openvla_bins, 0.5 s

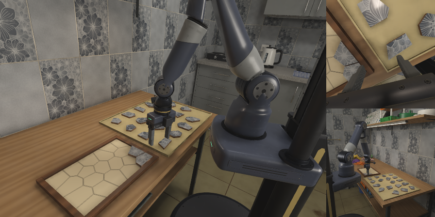R -15 123 739, -9 91 41, 74 -21 63, 75. Base. Camera 479, 8 -91 -41

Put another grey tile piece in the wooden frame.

148 135 171 126 149 137 174 128 128 128
